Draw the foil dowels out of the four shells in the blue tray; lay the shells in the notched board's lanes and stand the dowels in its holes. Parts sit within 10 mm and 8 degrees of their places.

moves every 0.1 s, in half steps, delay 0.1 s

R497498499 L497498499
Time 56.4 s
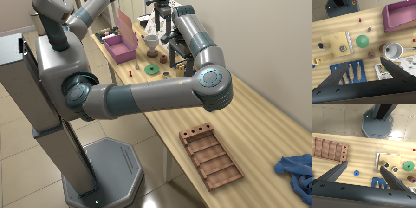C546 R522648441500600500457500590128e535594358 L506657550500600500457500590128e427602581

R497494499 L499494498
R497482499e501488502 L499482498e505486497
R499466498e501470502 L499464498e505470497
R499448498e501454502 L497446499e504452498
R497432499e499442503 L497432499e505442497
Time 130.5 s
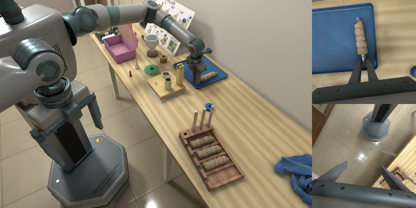C546 R445620332500600500556500583128e379567279 L557713503512599508552500414018e487620550

L497496499
L497496499500500500496
hold
L498498501500500500496
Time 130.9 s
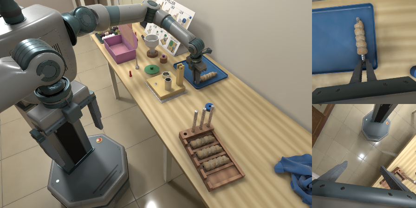C546 R445620332500600500556500583128e379567279 L557713503513599507552500414013e487620551

hold
hold
hold
L497474499
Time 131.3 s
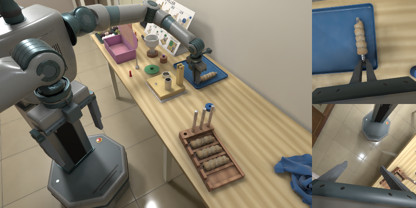C546 R445620332500600500556500583128e379567279 L557713503513599507552500414013e487620551

L497446499
L499406498
L497376495
L494356487
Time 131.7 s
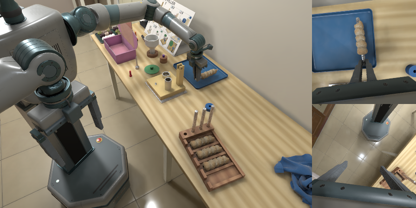C546 R445620332500600500556500583128e379567279 L557705503513599507552500414013e486617552

L494348478500502500500
L492348464
L492354449501504502500
L489364428
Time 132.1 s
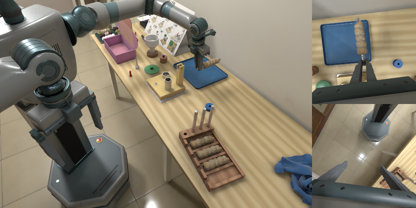C546 R445620332500600500556500583128e379567279 L557682499513599507551500414013e486610553

L488374411500504500500e552522441
L485390392500504500500
L483406378500506500500e569526411
L482428365e576516397
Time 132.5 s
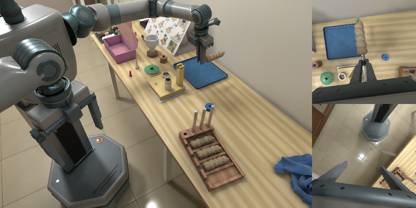C546 R445620332500600500556500583128e379566279 L556663486513599507549500413013e492613547

L481444354502506499500e575494395
L481462350e570480395
L480474346499504498500e567466392
L480484346499504498500e561460393
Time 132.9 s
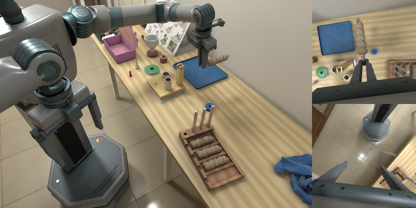C546 R445620332500600500556500583128e379566279 L553655463513599507547501412013e504613531

L479492345498506501500e556454388
L482494346e551460382
L479496345500506500500e546470375
L481496344499504498500e541470369
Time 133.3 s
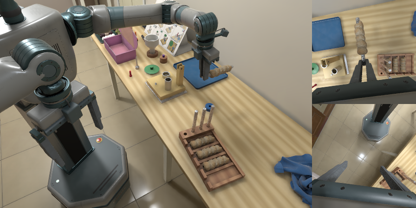C546 R445620332500600500556500583128e379566279 L551654439512599507545501410013e513607514

L479498345499504498500e535474365
L479496345499504498500
L479496345499504498500
L479498345499506498500
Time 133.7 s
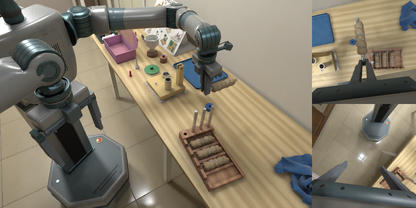C546 R445620332500600500556500583128e379566279 L549654414513599507543501410013e519603494

L480498346
L482500346497506499500
L482504346
L480512346499506498500
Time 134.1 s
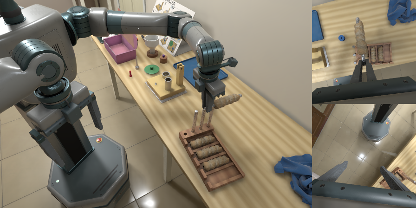C546 R445620332500600500556500583128e379566279 L546654390513599506540501408013e521602471

L479522349
L480536353499506498500e462508350
L483552358e454512358
L484574369497504499500
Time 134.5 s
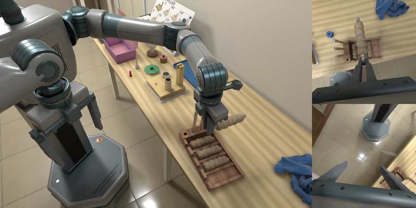C546 R444620331500600500556500583128e379566279 L544658366513599506538501407013e517603447

L486592383499504498500
L489612404499504498500
L492626425
L494634450
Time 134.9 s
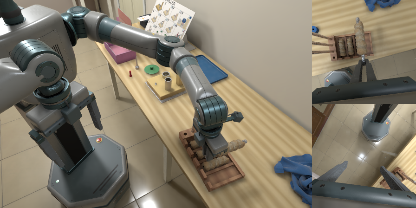C546 R444620331500600500556500583128e379566279 L542672347513599506536501407013e509607427

L496630471497502497500
L499610487
L498586496
L498550501
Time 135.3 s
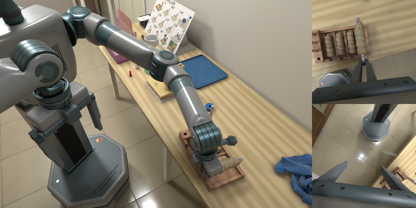C546 R444620331500600500556500583128e379566279 L541692342514599505535500406013e503618419

L499524503500500500500
hold
hold
hold
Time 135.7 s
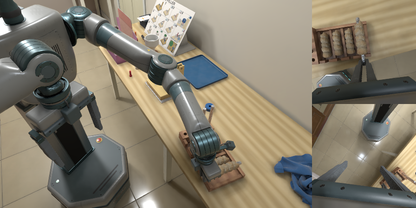C546 R444620331500600500556500583128e379566279 L541697341514599505535500406013e501621418

L497498503
L497500503
L498512505499500498500
L499526507
L499540507
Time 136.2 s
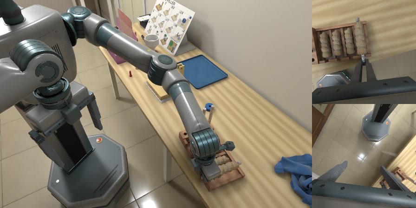C546 R444620331500600500556500583128e379566279 L541698341514599505535500406013e501621418

L498546505
L492544502
L488538499
L491532500
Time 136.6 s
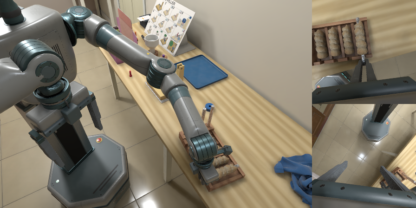C546 R444620331500600500556500583128e379566279 L541705342514599505535500406013e500625417

L494530501
L496524502
L496518502500500500510
L497508503500500500507
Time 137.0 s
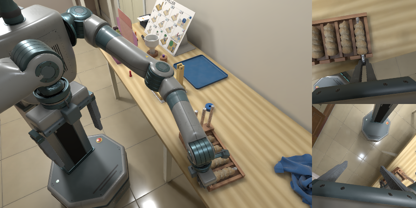C546 R444620331500600500556500583128e379566279 L540710341514599505535500406013e498628416

hold
hold
L500498504499500498500
L499498503502500490500
L500498504506500480500
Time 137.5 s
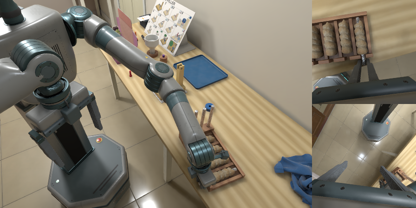C546 R444620331500600500556500583128e379566279 L540711341514599505535500406020e498629416

L499498503511500466500
L500498504516500458500
L499496503515500460500
L501496502511500466496
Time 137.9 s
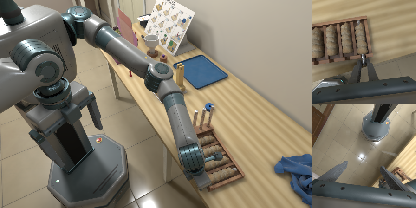C546 R444620331500600500556500583128e379566279 L540711341528595510535499406020e497629415

L502496504508500479500
L499498503504500489496
hold
L499498503500500500496
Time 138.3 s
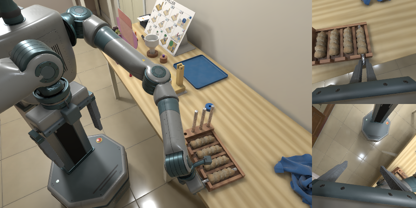C546 R444620331500600500556500583128e379566279 L540711341541590515535499406014e495630413

hold
L496496502
L484498499
L465498492
L434498480
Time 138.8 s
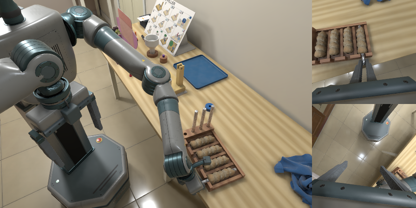C546 R444620331500600500556500583128e379566279 L539711341542590515535500406013e495630413

L407498470
L386496462
L378496460e458508458
L380496460e457502454
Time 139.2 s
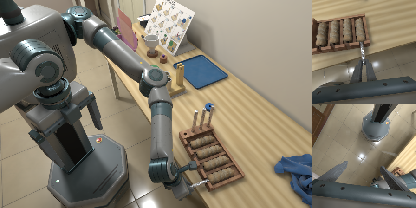C546 R444620331500600500556500583128e379566279 L525711336542590515535499406013e492631410

L388496463e455504455
L412498472
L436496481
L465490492
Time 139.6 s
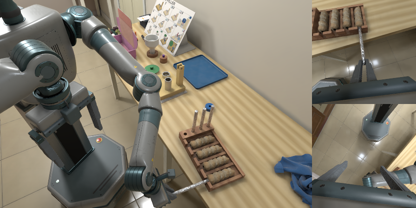C546 R444620331500600500556500583128e379566279 L510711330542590515535500406013e486632404

L487482500
L507482506
L520486510
L526492512
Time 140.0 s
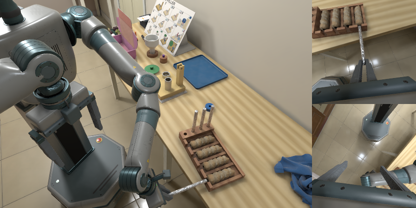C546 R444620331500600500556500583128e379566279 L507709329542590515535500406013e485632403

L526492512
L517478508498500505500
L509456505495500513500
L503422501491498524500
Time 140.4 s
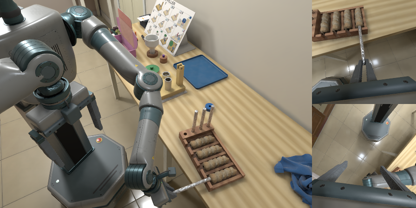C546 R444620331500600500556500583128e379566279 L510707330541590515535500406013e487631404

L502394499487492535500
L506374499481480544500
L514368502476466548500
L527376510471450551500e548450542
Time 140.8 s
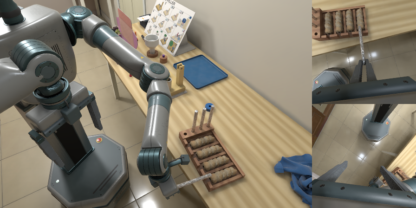C546 R444620331500600500556500583128e379566279 L511692330523597509540499408013e493624408

L539390517468440550500
L550404532464434550500
L559416546459432545500
L564424563455432541500
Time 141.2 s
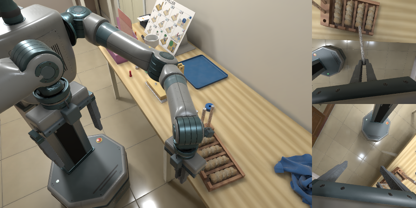C546 R444620331500600500556500583128e379566279 L517675332495600494567499426013e502618417

L564430576453432537500
L561436589451434532500
L554442598451436527500
L548450608450438521500e523568703
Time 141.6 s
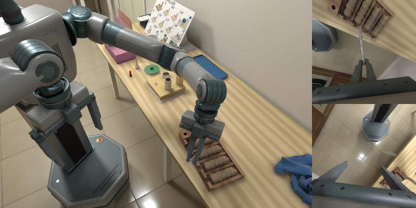C546 R444620331500600500556500583128e379566279 L527664344484592465590499456013e512624442

L540454616450440516500
L530460623449442513500
L521464627449444508500
L509472630451444503500
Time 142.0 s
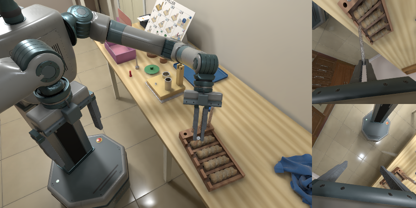C546 R445620332500600500556500583128e379566279 L534657361493578437599499488013e514635475

L499478631452446500500
L488486631452446496500
L478494629455448492500e410510702
L469506620461456492500e410496678
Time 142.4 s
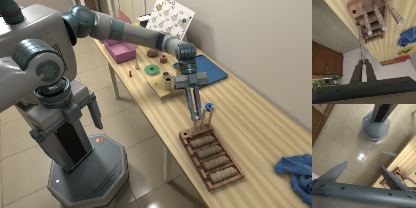C546 R445620332500600500556500583128e379566279 L534655382516559421598499519013e505644509

L465516604470468492500
L468528574482482495500
L479532545
L490526520497496499500
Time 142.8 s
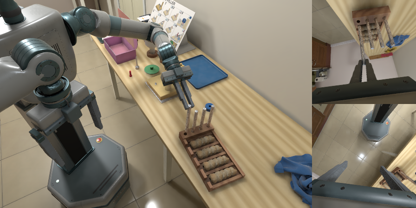C546 R444620332500600500556500583128e379566279 L530657398533544417593500536013e491643535

hold
hold
hold
hold
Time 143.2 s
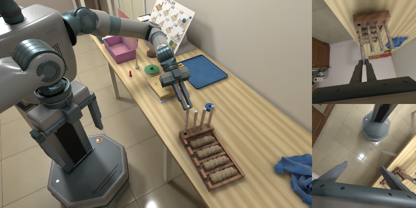C546 R445620332500600500556500583128e379566279 L529660400534544417593500537013e488644538

L496504500
L495510498
L497514495
L498512492
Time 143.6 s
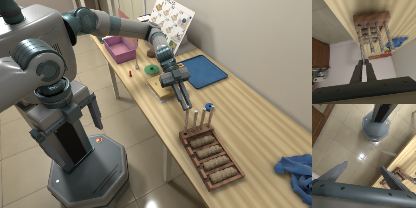C546 R445620332500600500556500583128e379566279 L529661399534544417593500538013e488644538

L500510491
L500510491
L499514494
L498520496
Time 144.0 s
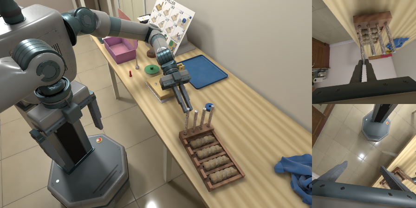C546 R445620332500600500556500583128e379566279 L529663398534544417593500538013e487646536

L496530502
L496534502
L497534503
L496528502
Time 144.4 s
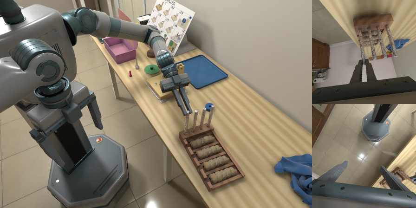C546 R445620332500600500556500583128e379566279 L529668398534544417593500537013e486648536

hold
hold
hold
hold
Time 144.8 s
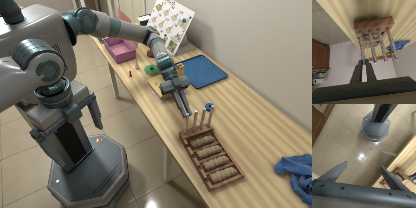C546 R445620332500600500556500583128e379566279 L529671398534544417593500537013e485650536

L498500501500500500513
hold
L498496501
L497480503503500501500
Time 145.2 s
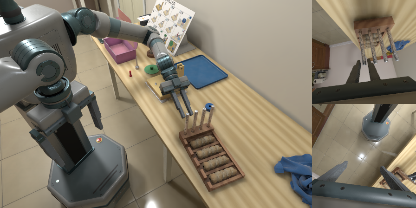C546 R445620332500600500556500583128e379566279 L529671398534544417593500537026e485650536

L493460510505500502500
L487432528519500507500
L477414550532500512500
L465414582545500517500
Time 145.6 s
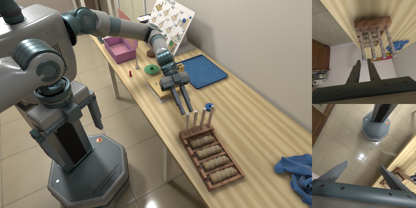C546 R445620332500600500556500583128e379566279 L528665400533549419593500538026e487646537

L454426605553500520534
L450442616554500521500
L451454613549500521500
L459468592539500517500
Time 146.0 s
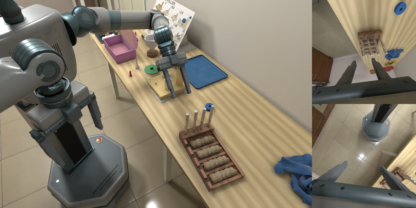C546 R445620332500600500556500583128e379566279 L522654416527571435592499538060e493628541

L469478567530502513500
L481488540
L490492520
hold
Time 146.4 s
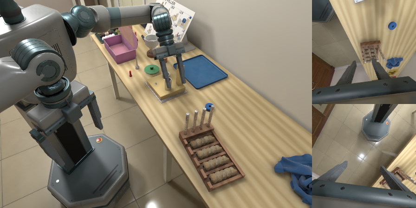C546 R445620332500600500556500583128e379566279 L518651426522582447593500538060e494619543

hold
hold
hold
hold
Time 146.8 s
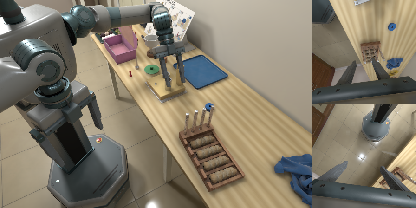C546 R445620332500600500556500583128e379566279 L518650427521582448593500537060e494618543

hold
hold
hold
hold
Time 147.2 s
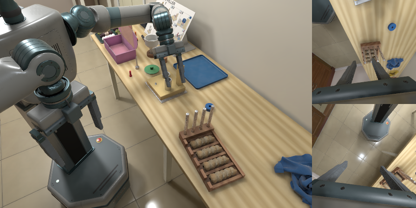C546 R445620332500600500556500583128e379566279 L518650427521582448593500537060e494619543

hold
hold
hold
hold
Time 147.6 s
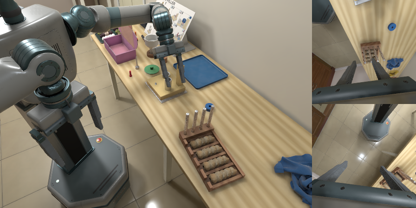C546 R445620332500600500556500583128e379566279 L518650427521582448593500537060e494619543

done
